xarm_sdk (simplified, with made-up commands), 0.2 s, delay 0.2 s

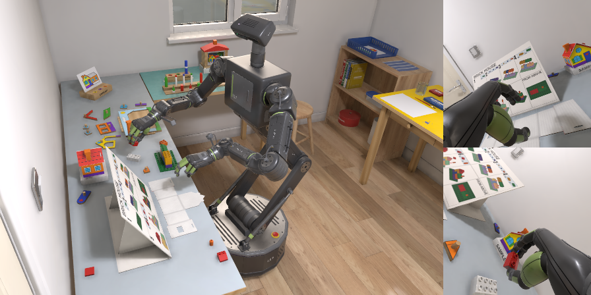R 541 -246 113, 57 -3 -82, 76 40 51, 26, tips 15 25 124, 24 66 125, 6 66 125, -11 43 56, -22 42 50. L 456 97 113, 55 -16 -82, -83 -5 -55, 54, tips 15 -12 124, 23 -81 126, 7 -81 125, -10 -40 66, -21 -39 59. Base. Camera 1033 1226 1109, -47 -68 -56, -84 54 3
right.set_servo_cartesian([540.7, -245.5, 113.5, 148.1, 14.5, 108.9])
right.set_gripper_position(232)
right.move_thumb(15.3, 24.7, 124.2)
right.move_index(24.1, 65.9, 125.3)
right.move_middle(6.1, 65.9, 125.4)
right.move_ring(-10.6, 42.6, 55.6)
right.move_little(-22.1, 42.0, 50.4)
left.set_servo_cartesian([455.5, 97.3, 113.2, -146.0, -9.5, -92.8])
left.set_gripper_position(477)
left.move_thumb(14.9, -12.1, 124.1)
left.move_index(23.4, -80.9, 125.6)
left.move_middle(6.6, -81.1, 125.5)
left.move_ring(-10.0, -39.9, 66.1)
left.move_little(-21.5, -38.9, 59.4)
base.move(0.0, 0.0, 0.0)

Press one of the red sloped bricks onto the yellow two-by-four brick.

right.set_servo_cartesian([533.7, -240.6, 112.2, 142.2, 14.3, 105.3])
right.set_gripper_position(103)
right.move_thumb(16.8, 44.5, 118.8)
right.move_index(22.7, 55.6, 122.4)
right.move_middle(5.4, 55.3, 121.4)
right.move_ring(-10.3, 42.5, 55.8)
right.move_little(-21.6, 42.0, 50.3)
left.set_servo_cartesian([456.1, 96.8, 112.8, -146.1, -9.4, -92.7])
left.set_gripper_position(478)
left.move_thumb(15.6, -12.1, 124.0)
left.move_index(23.4, -81.6, 125.1)
left.move_middle(6.6, -82.0, 125.0)
left.move_ring(-10.0, -39.8, 66.1)
left.move_little(-20.7, -39.0, 58.7)
base.move(-0.1, 0.1, 0.0)
